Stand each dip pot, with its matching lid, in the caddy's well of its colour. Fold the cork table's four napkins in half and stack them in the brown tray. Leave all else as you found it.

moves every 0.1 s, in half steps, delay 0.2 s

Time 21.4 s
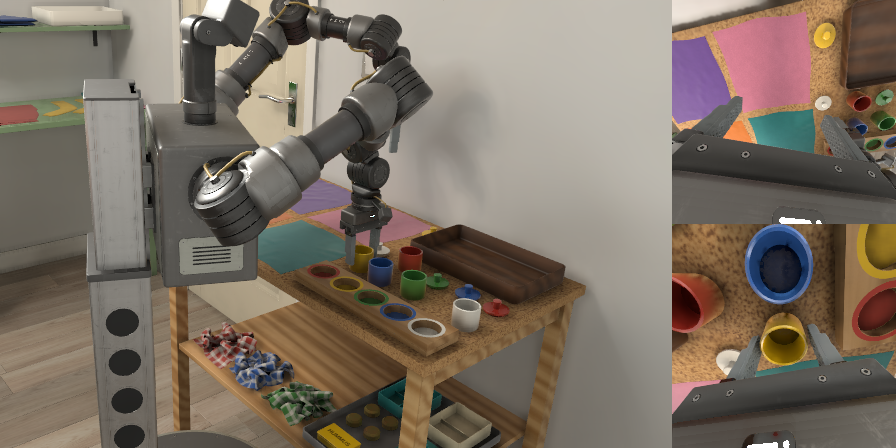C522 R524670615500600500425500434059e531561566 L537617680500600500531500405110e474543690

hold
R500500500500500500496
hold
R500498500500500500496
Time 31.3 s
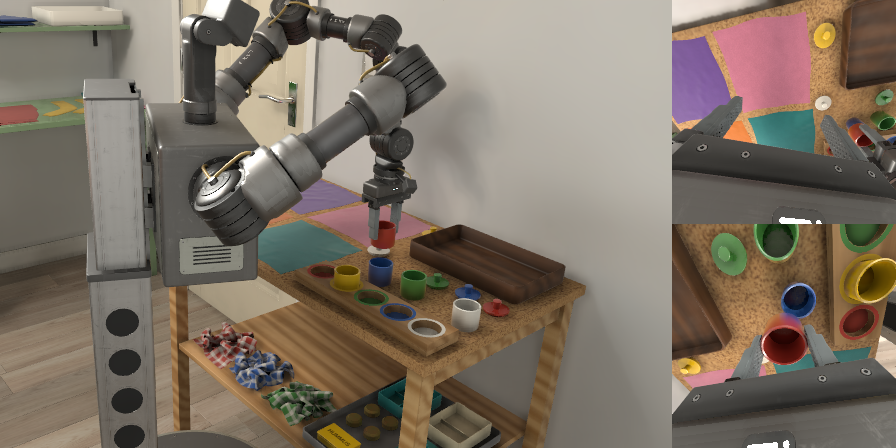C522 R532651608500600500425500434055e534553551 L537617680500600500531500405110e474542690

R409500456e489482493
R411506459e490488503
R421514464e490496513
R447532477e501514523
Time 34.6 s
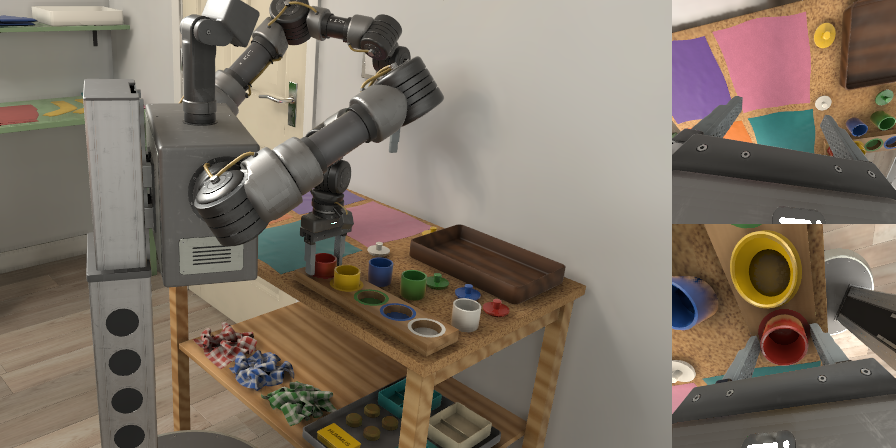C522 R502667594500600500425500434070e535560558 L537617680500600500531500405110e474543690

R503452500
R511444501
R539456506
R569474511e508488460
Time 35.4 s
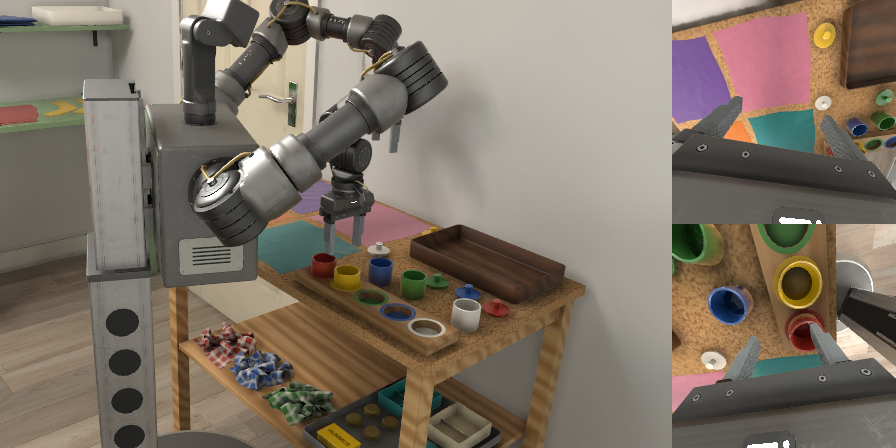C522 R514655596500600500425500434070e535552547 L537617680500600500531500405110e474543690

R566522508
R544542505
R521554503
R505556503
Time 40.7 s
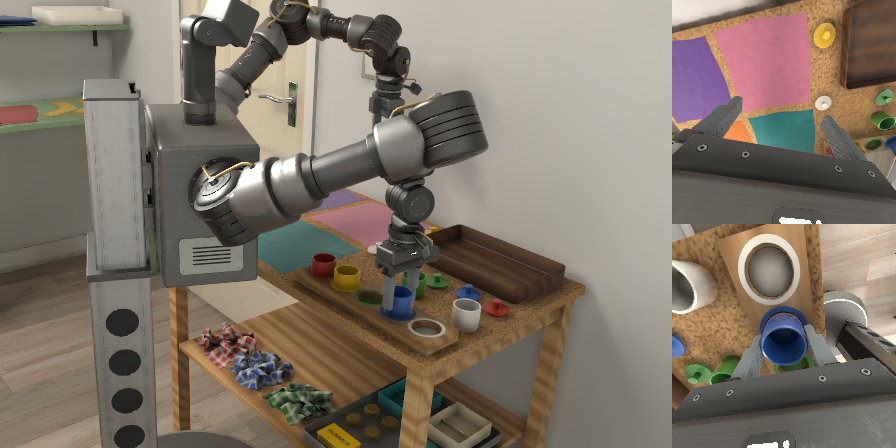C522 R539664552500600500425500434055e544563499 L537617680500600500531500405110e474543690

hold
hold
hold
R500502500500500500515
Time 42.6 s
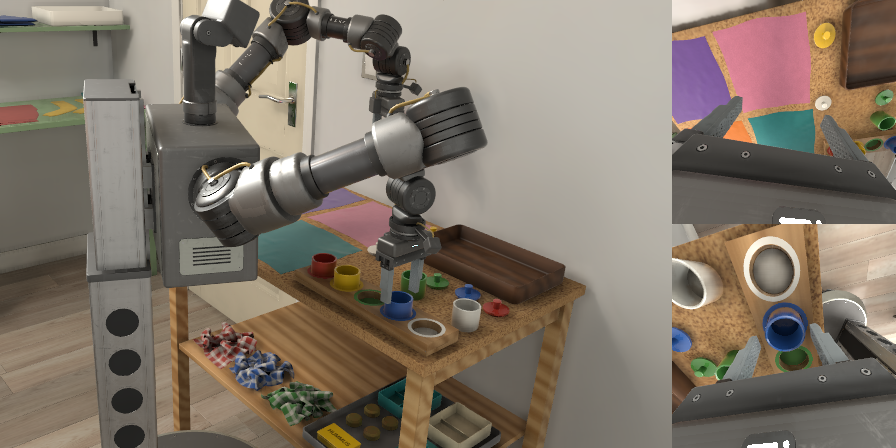C522 R540658553500600500425500434070e542560498 L537617680500600500531500405110e474543690

R532498595e508496587
R531500594e506502586
R528504586e507510577
R522522567e510520565
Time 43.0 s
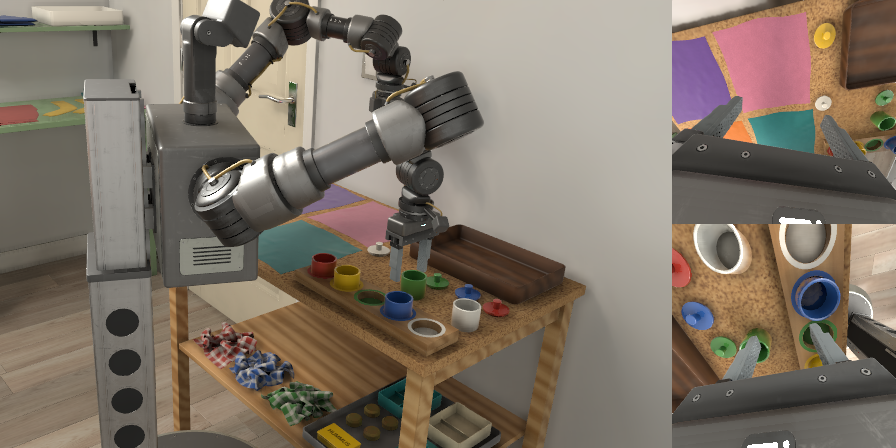C522 R546655569500600499425500434070e543558514 L537618680500600500531500405110e474543690

R517542546e512530549
R511554522e516536528
R504558507e517538514
R500550500e515534506
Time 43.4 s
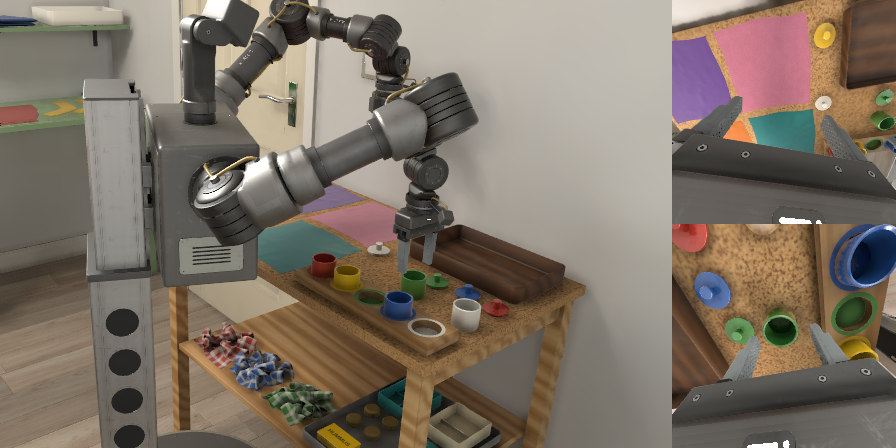C522 R551659584500600499425499434070e545562528 L537617680500600500531500405110e474543690

R499536498e510524502
R500518500e506512498
Re502502499
hold
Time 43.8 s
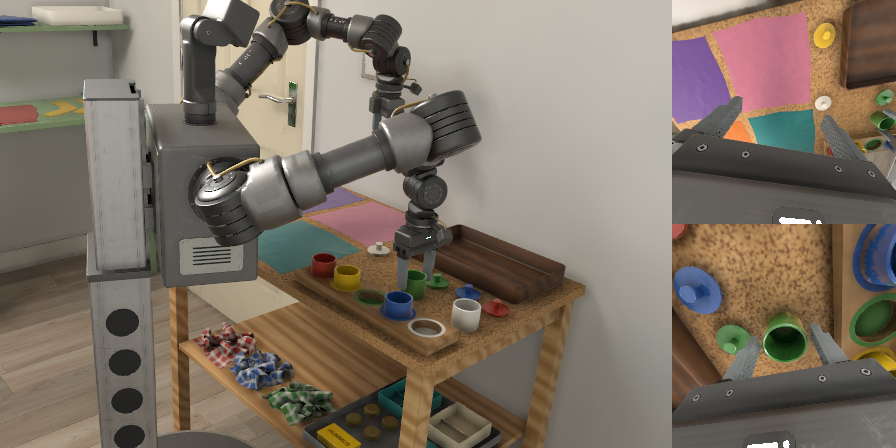C522 R551669584500600500425500434070e548569531 L537617680500600500531500405110e474543690

hold
R499500498500500500496
hold
R500500500500500500496
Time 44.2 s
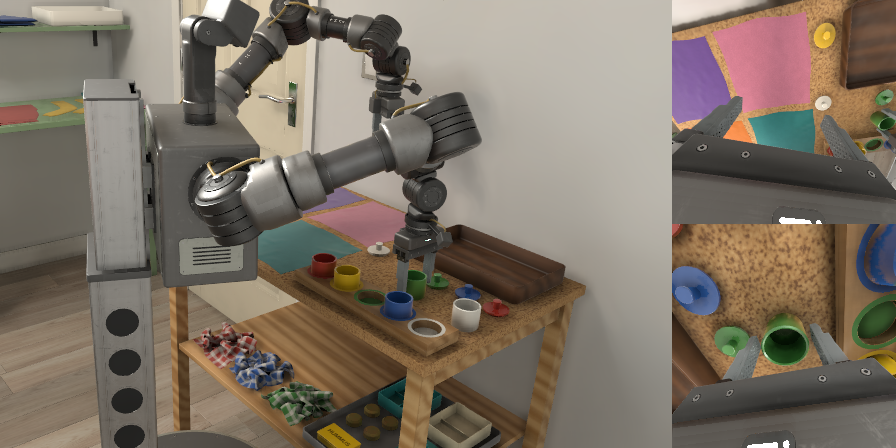C522 R551670585500600500425500434070e548569531 L537617680500600500531500405110e474543690

hold
R500500500500500500496
hold
R500500500500500500496
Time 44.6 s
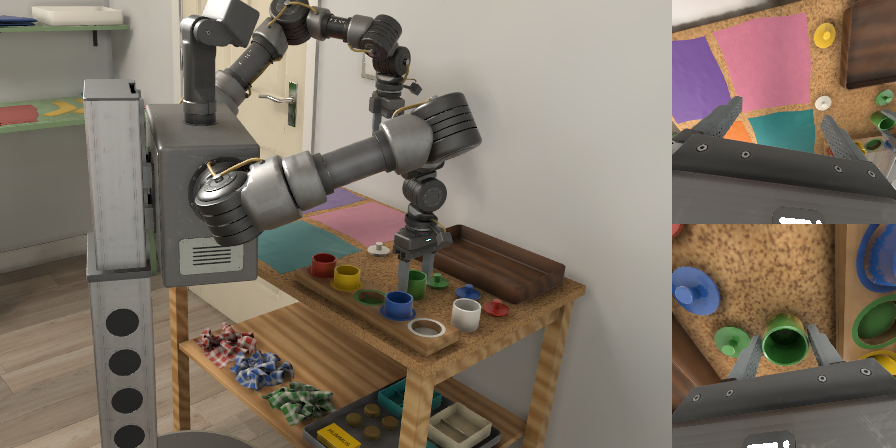C522 R551670584500600500425500434062e548569531 L537617680500600500531500405110e474543690

hold
R500500500500500500496
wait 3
R500486500
R500468500
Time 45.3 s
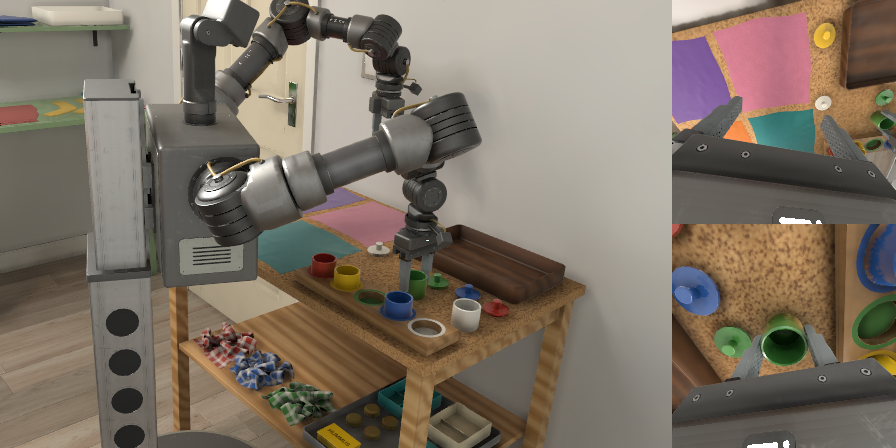C522 R551670584500600500425500434055e548569531 L537617680500600500531500405110e474543690

R498448501
R495436497
R476438481
R455450465501500502500
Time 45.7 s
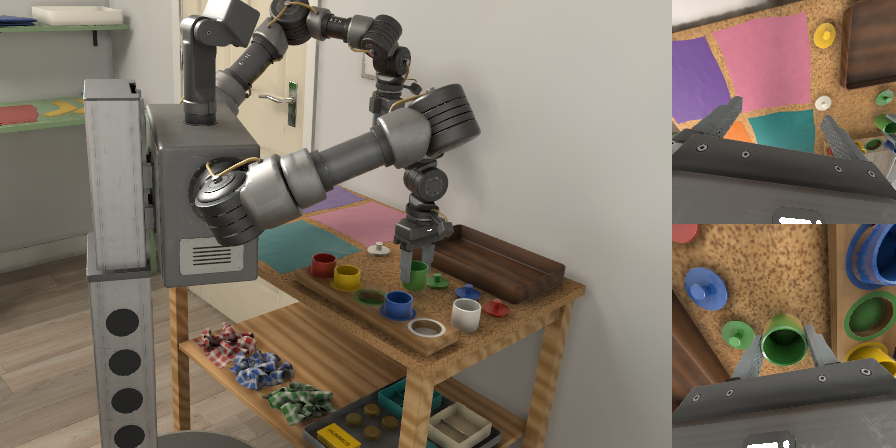C522 R551663585500600500425500434055e547566530 L537617680500600500531500405110e474543690

R438472450
R426488442e489476452
R423498439
R427502444
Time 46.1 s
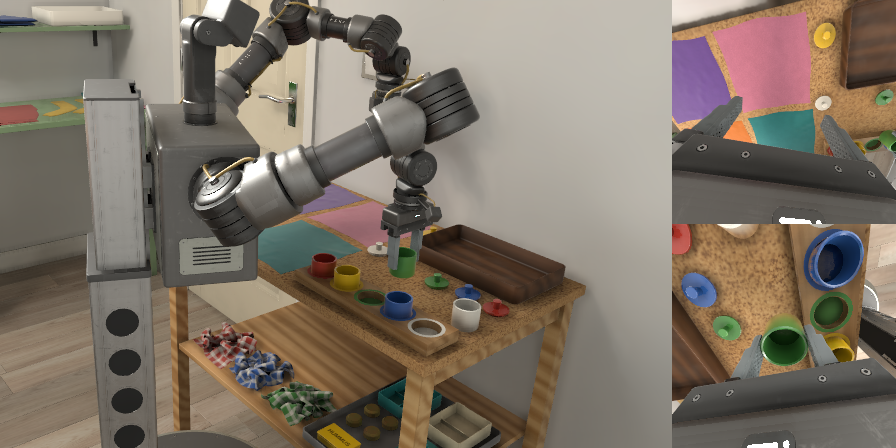C522 R541654577500600501425501434055e544558521 L537617680500600500531500405110e474543690

R444518458
R464532473
R483536486
R493530495
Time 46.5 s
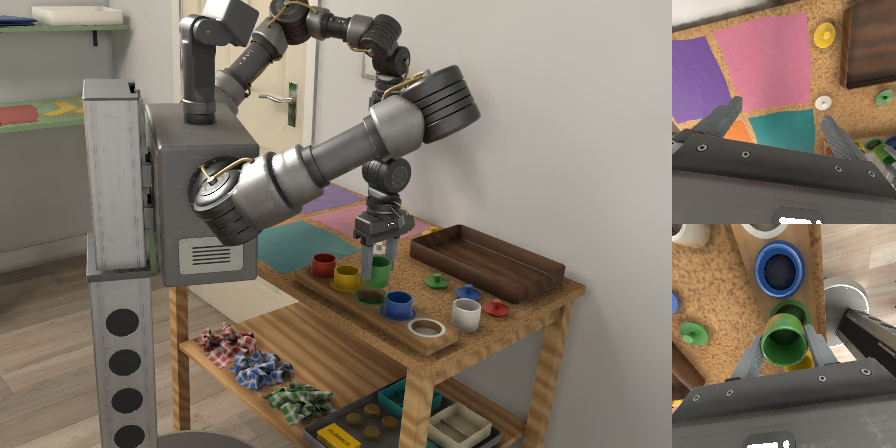C522 R528656567500600501425501434055e543556514 L537617680500600500531500405110e474543690

hold
R498504501
R500500500
R500500500
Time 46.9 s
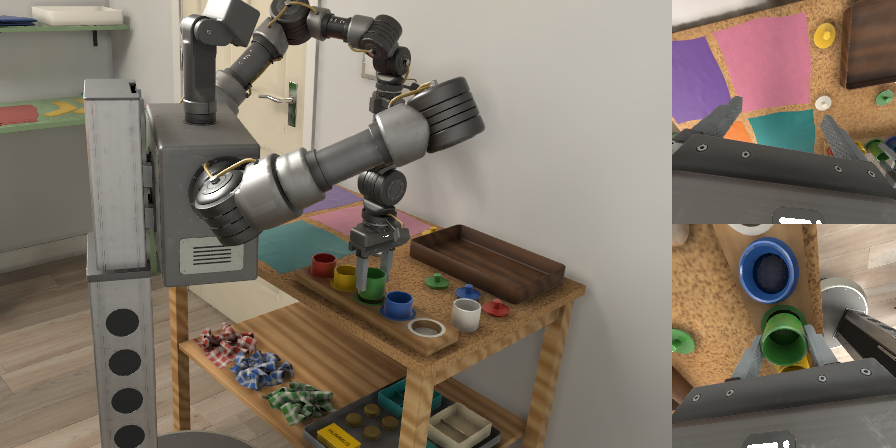C522 R527661566499600500425500434055e545560515 L537617680500600500531500405110e474543690

hold
R500502500
R503506500499500498500
R503512500
R500514500
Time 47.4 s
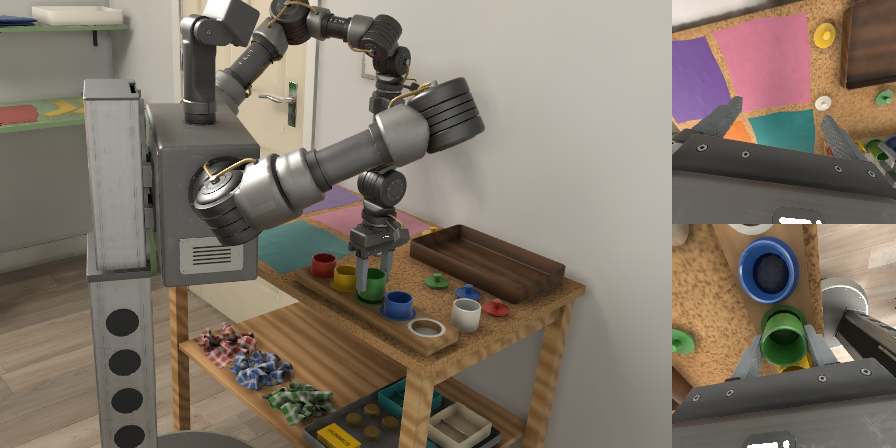C522 R527662566500600501425500434055e545561515 L537617680500600500531500405110e474543690

R499516498
R500514500
R500514500
R500514500
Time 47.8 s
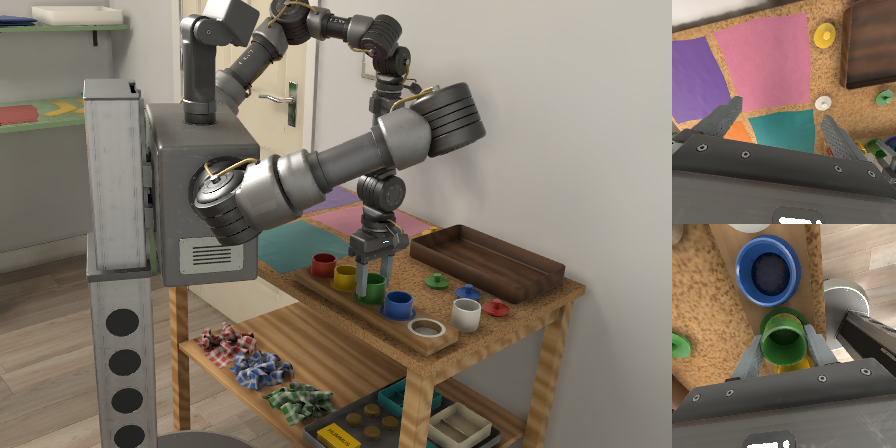C522 R527665566500600500425500434055e546563517 L537617680500600500531500405110e474543690

R500510500
R500504500
hold
hold
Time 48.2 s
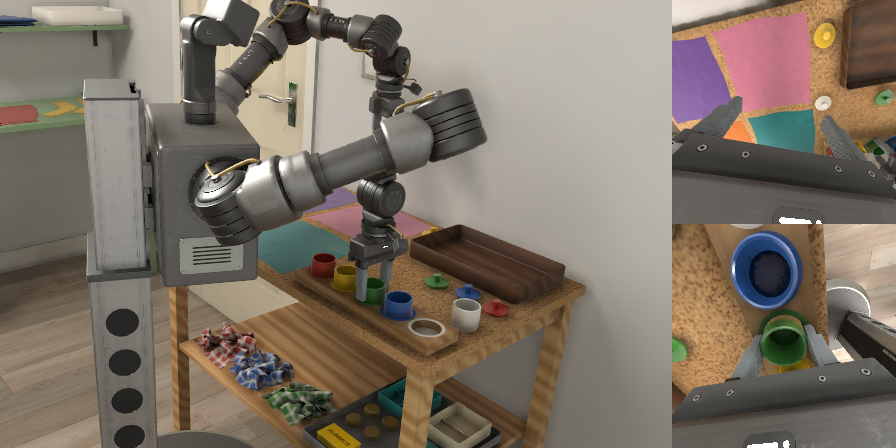C522 R527667566500600500425500434055e547565518 L537617680500600500531500405110e474543690

R499502498500500500515
hold
hold
hold
hold
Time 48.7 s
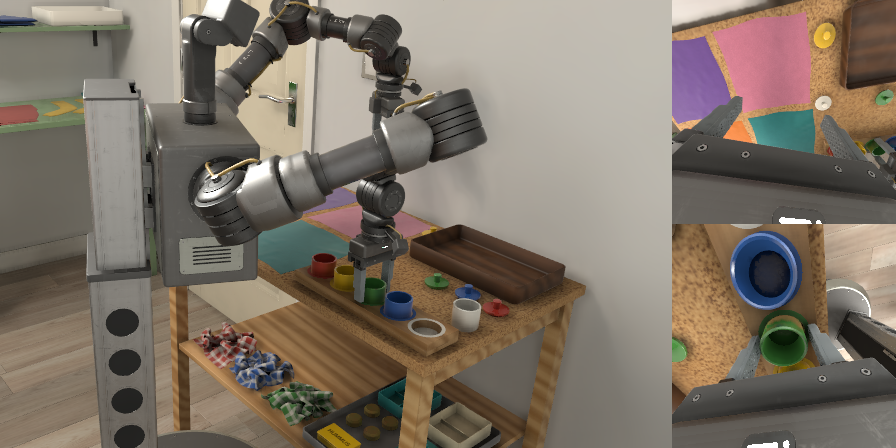C522 R527667566500600500425500434070e548565518 L537617680500600500531500405110e474543690

hold
R500484500e490480498
R501466502
R504446499
R515438496
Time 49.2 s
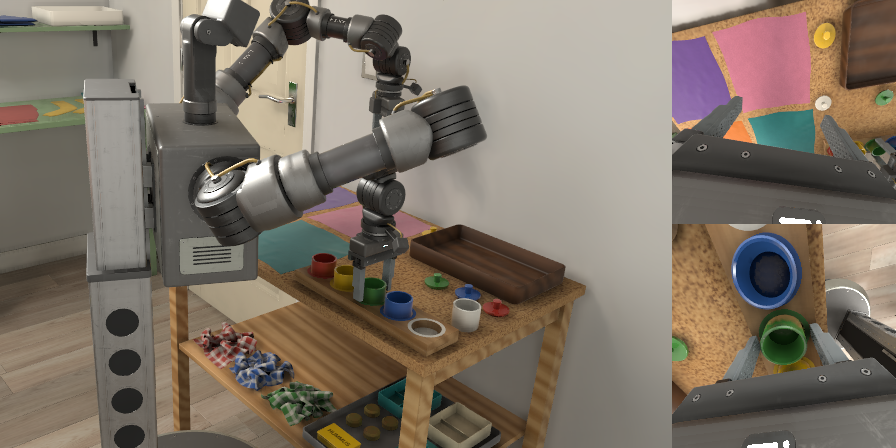C522 R527665566500600500425500434070e547564518 L537617680500600500531500405110e474543690

R547452487
R580476480
R599494475e501512455
R603500474e500512466
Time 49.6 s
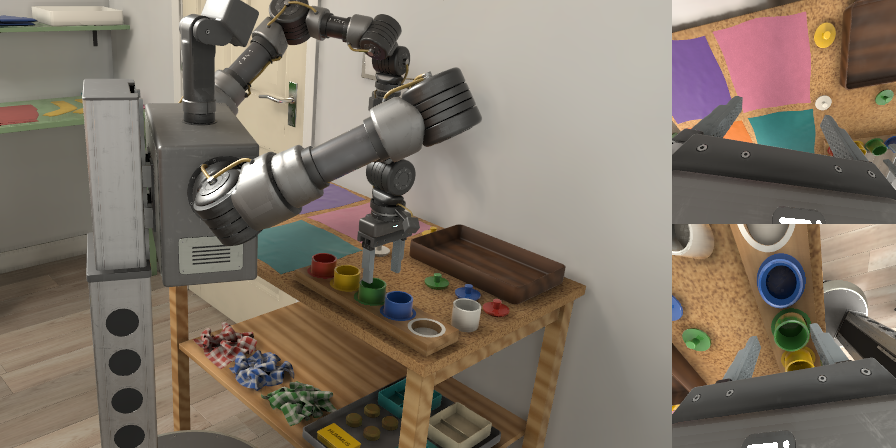C522 R533655564500600500425500434070e543557511 L537617680500600500531500405110e474542690

R600500474
R599500475
R599500475
R596504475
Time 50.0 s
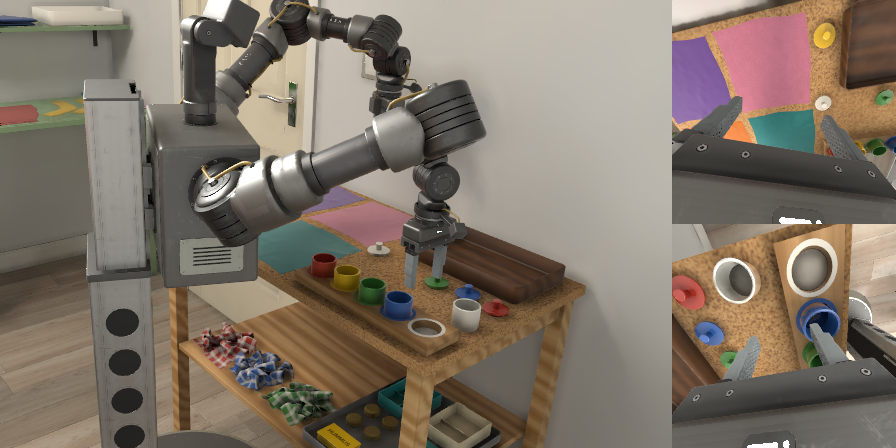C522 R554655559500600500425500434070e543560503 L537617680500600500531500405110e474543690

R579520479
R558538485e521542503
R530554493e524550501
R512560498
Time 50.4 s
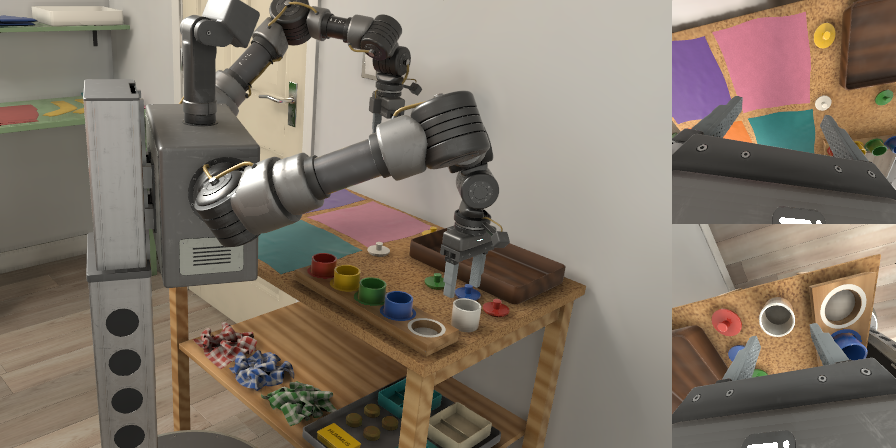C522 R572657554500600500425500434070e545563502 L537617680500600500531500405110e474543690

R500554500
R498538501
R498520501
hold
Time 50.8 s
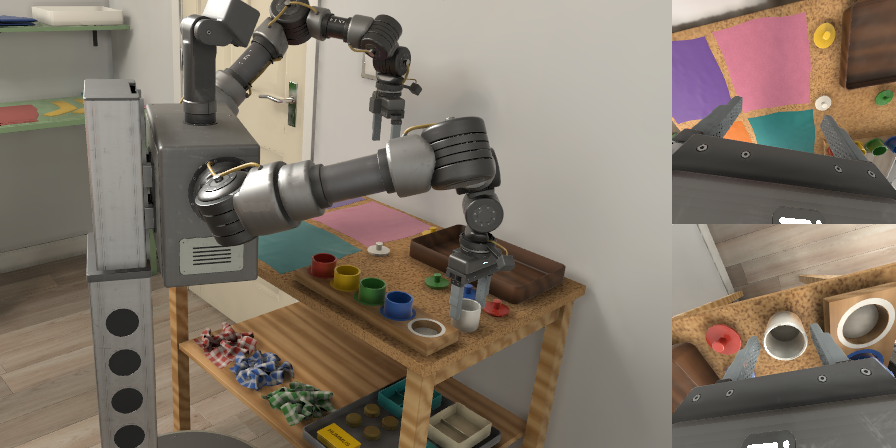C522 R574668553500600500425500434070e549572503 L537617680500600500531500405110e474543690

hold
hold
R500500500500500500496
hold
hold
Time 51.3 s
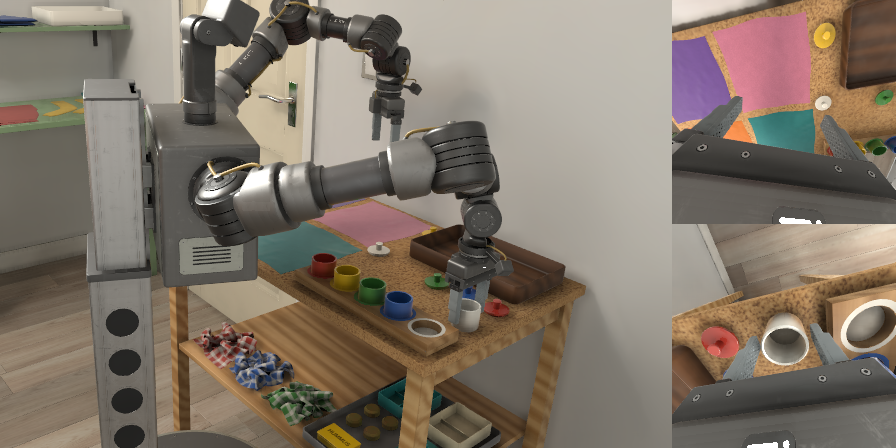C522 R574670553500600500425500434070e550574503 L537617680500600500531500405110e474543690

R500498500500500500496
hold
R500500500500500500496
hold
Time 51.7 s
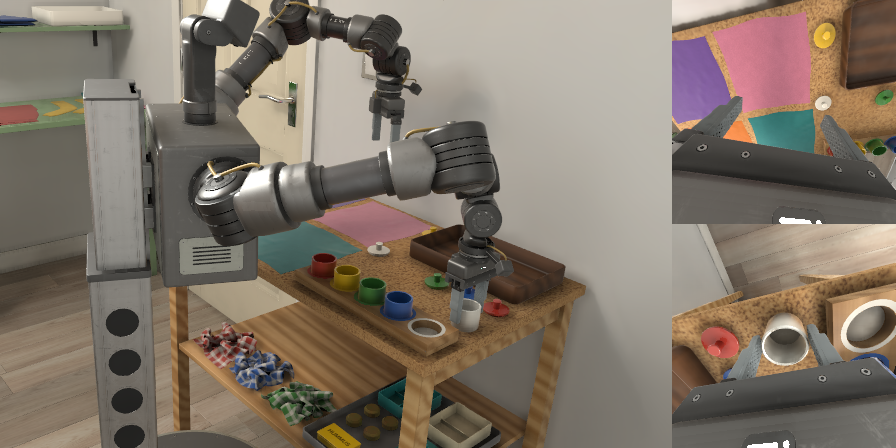C522 R574670553500600500425500434062e550574503 L537617680500600500531500405110e474543690

R500500500500500500496
hold
R500498500500500500496
hold
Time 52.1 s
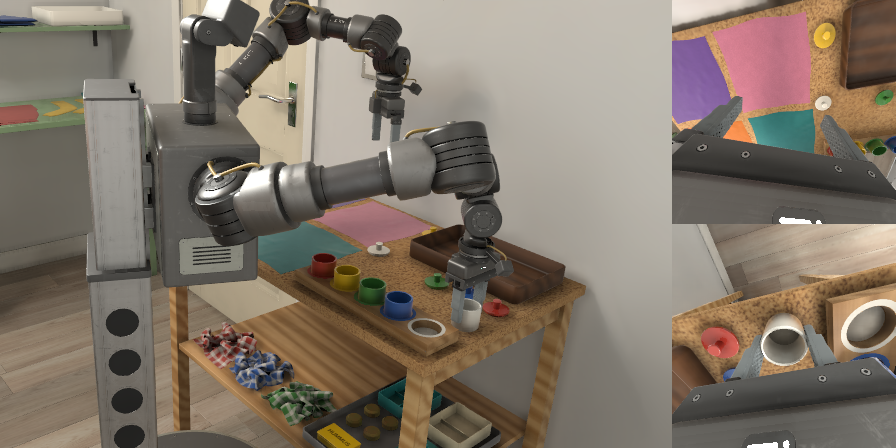C522 R574670553500600500425500434055e550574503 L537617680500600500531500405110e474543690

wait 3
R500484500
R499468498
R496446498
R486436493
R463446474
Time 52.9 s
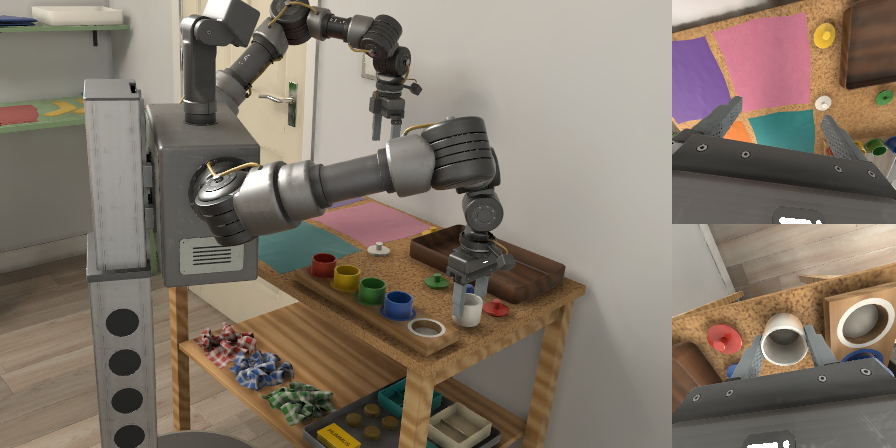C522 R574666553500600500425500434054e549572503 L537617680500600500531500405110e474543690

R436472454
R422490440
R422498440e472492429
R432506450e477498441
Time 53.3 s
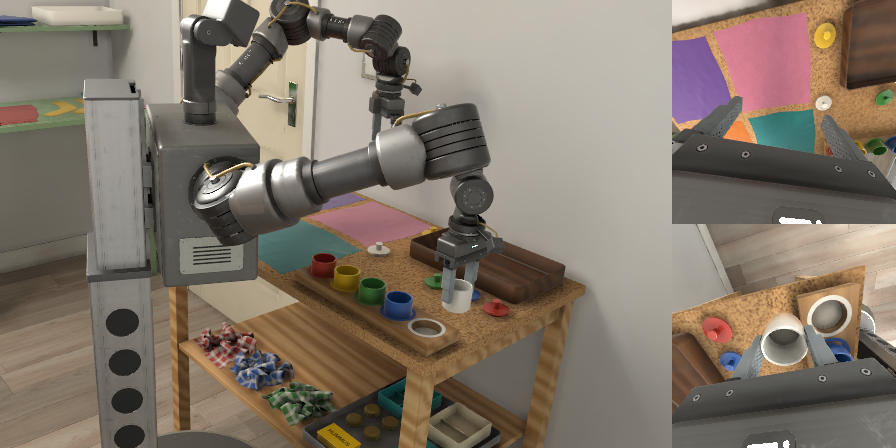C522 R565657547501600500425500434054e545566495 L537618680500600500531500405110e474543690

R445514462e484504459
R469522479
R488524492
R499516498
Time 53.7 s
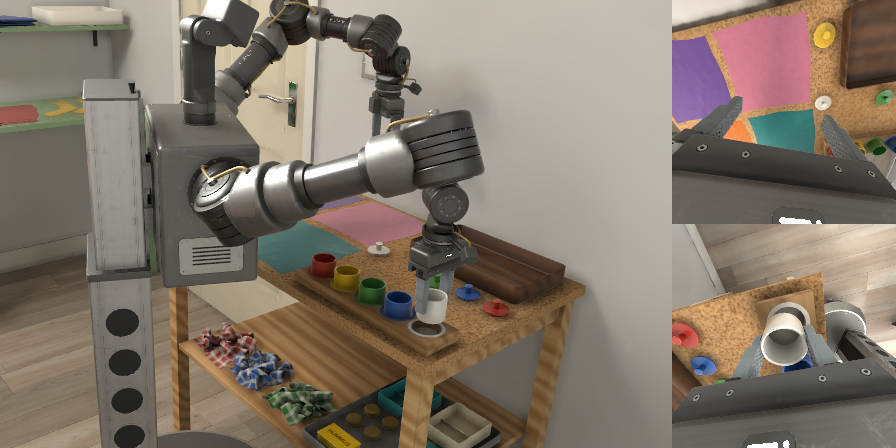C522 R553659538500600500425500434054e540566483 L537617680500600500531500405110e474543690

hold
hold
hold
R500506500
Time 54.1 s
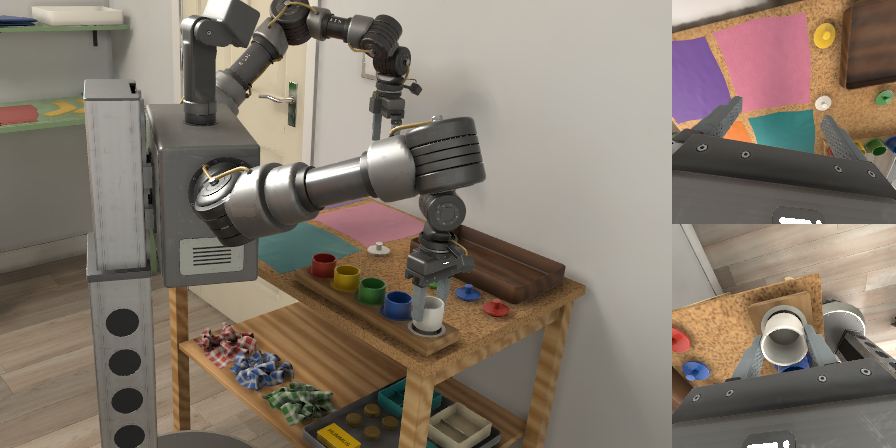C522 R552661537500600500425500434054e541568482 L537617680500600500531500405110e474543690

R500514503
R500518503
R500518500
R499518498
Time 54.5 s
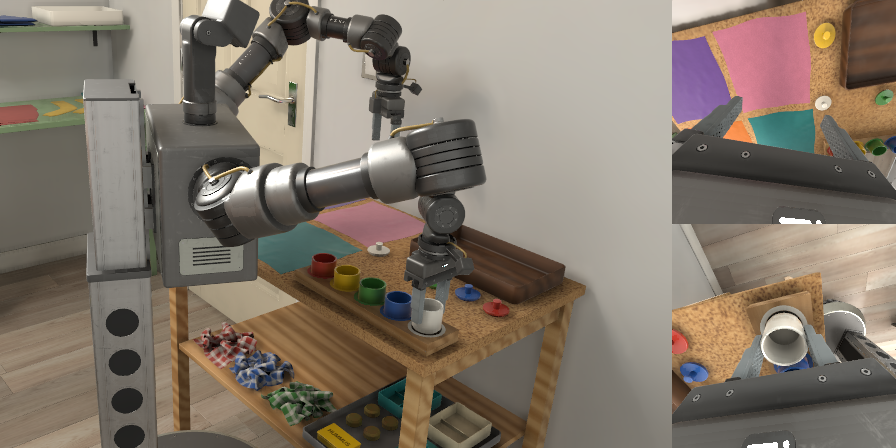C522 R552663538500600500425500434054e541569482 L537617680500600500531500405110e474543690

R500516500
R500510500
hold
hold
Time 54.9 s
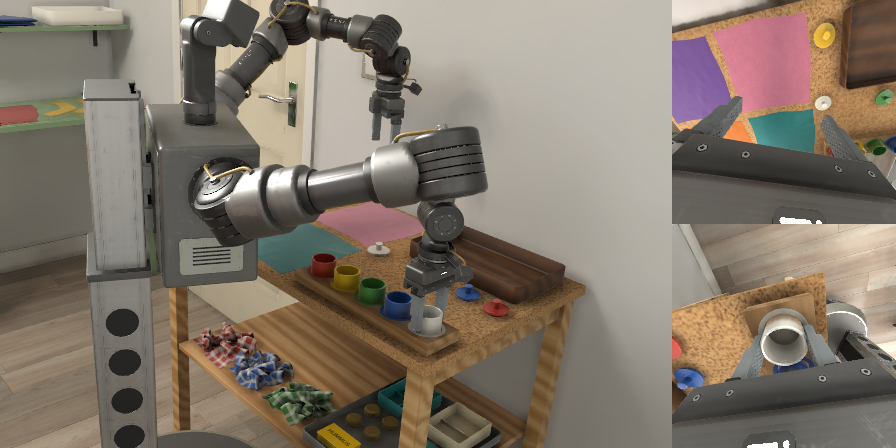C522 R552667537500600500425500434054e542571483 L537617680500600500531500405110e474543690

hold
R500500500500500500515
hold
hold
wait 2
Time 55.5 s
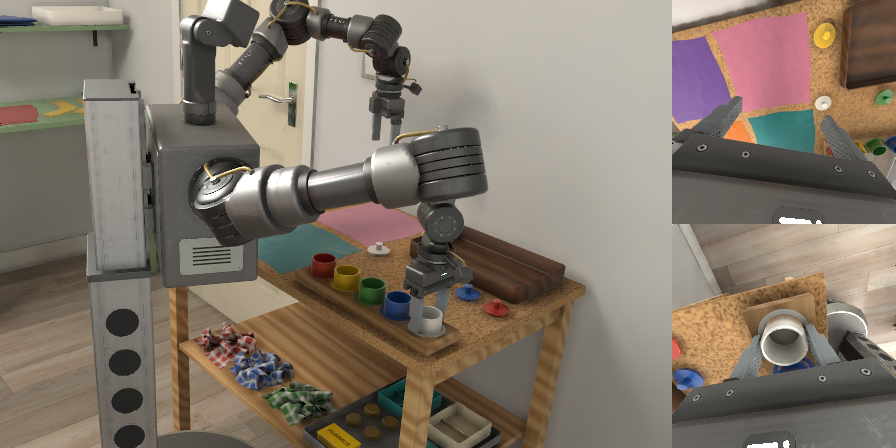C522 R552667537500600500425500434066e543572483 L537617680500600500531500405110e474543690

hold
R498484501
R500466503
R507448512
R517444527
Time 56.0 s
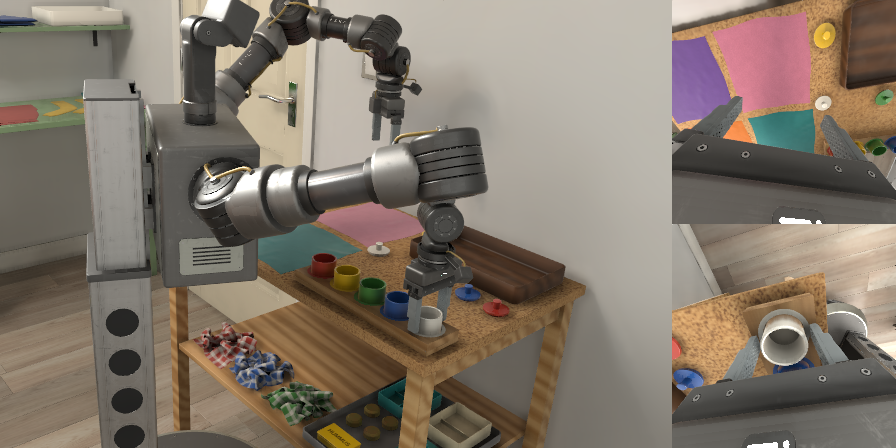C522 R552666537500600500425500434069e542571483 L537617680500600500531500405110e474543690

R535462557
R548486583e523484587
R554502593e528494599
R557504593e523502600
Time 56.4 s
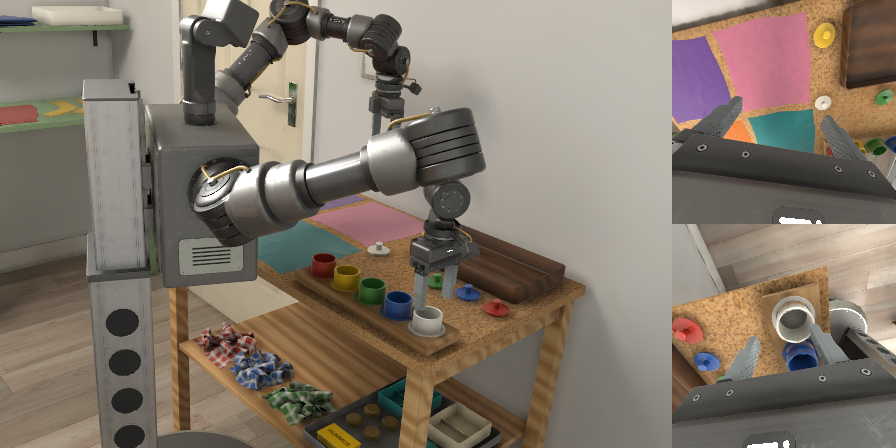C522 R556656543500600500425500434069e542565487 L537617679500600500531500405110e474543690

R557504593e521508600
R557504593e515510602
R555504595
R553508591
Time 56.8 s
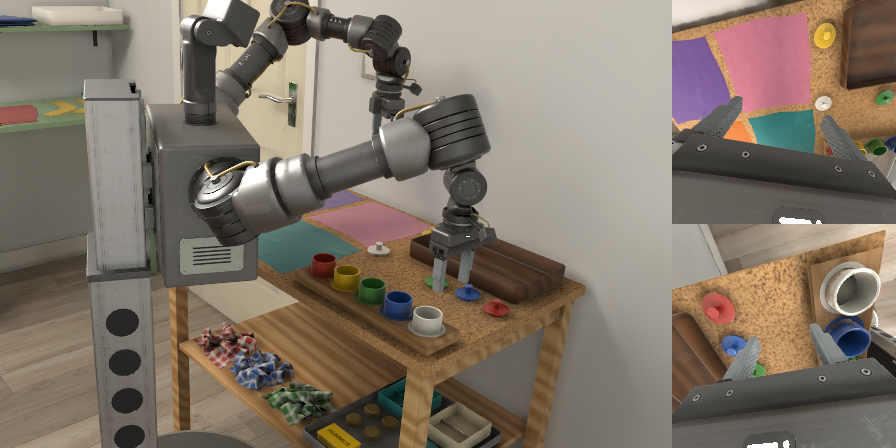C522 R567657562499600500425499434069e547565508 L537618680500600500531500405110e474543690

R548516580
R540530563
R525548536
R510560515
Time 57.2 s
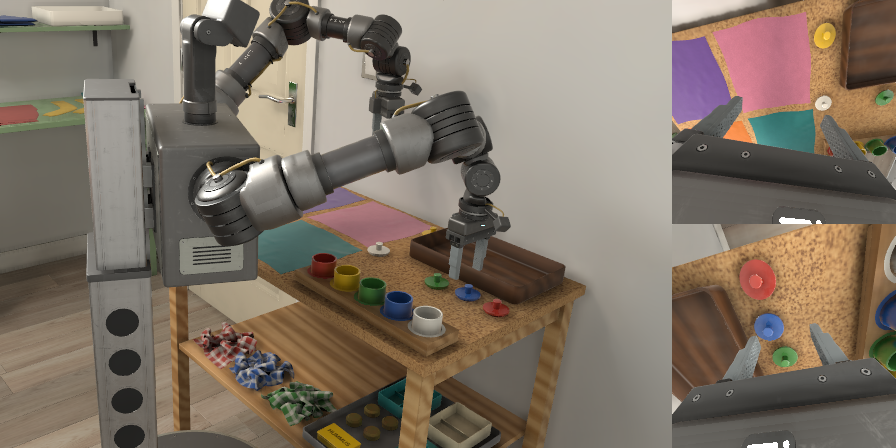C522 R578659581499600500425499434069e548569530 L537618680500600500531500405110e474543690

R503558500
R502542499
R502522499
hold
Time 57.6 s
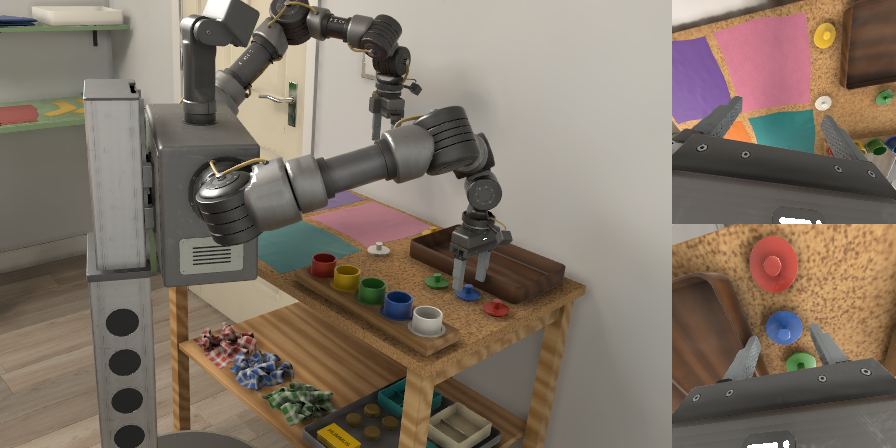C522 R581669586500600500425500434069e550577537 L537617680500600500531500405110e474543690

hold
hold
R499498498500500500497
hold
hold
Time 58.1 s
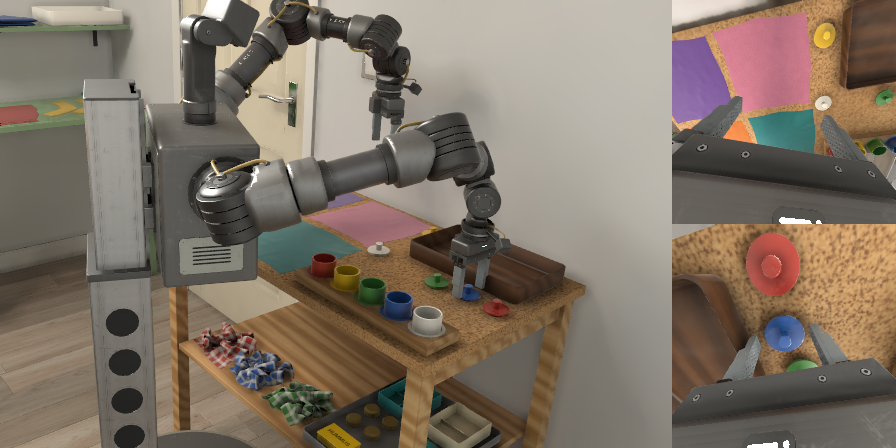C522 R582672586500600500425500434069e551579536 L537617680500600500531500405110e474543690

R498500501500500500497
hold
R500500500500500500497
hold
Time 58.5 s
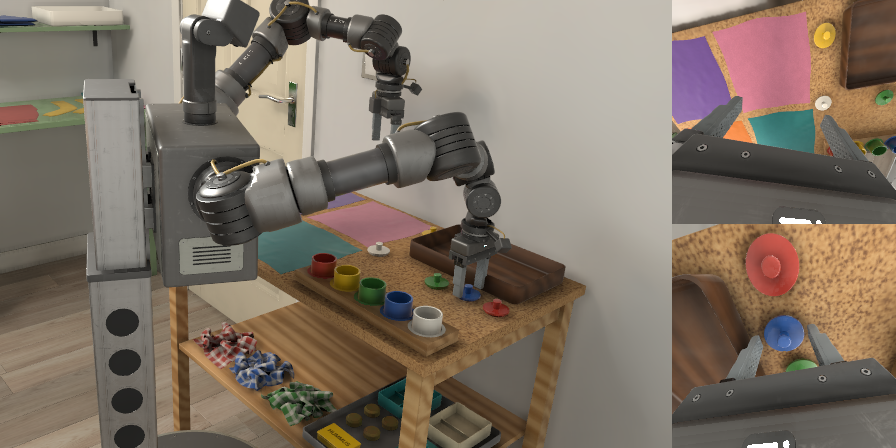C522 R581672586500600500425500434063e551579536 L537617680500600500531500405110e474543690

R500500500500500500497
hold
R500500500500500500497
hold
